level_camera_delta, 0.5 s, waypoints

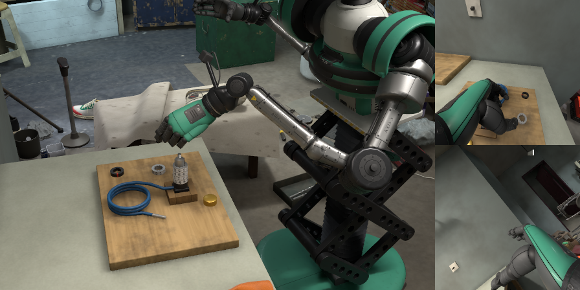R -14 489 1637, -45 0 -89, -84 -35 42, 96, tips 15 -12 123, 21 106 124, 4 106 125, -13 107 122, -28 104 102. L -111 622 1078, -38 79 48, 77 -2 64, 28, tips 15 -17 125, 15 -77 126, 7 -44 73, -10 -41 64, -22 -40 57. Base. Camera 1583, 0 52 86, 100 0 0

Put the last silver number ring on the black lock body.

R500500500 L478544540500455501499t500500500m500500500r500501502l501500502 B500500500
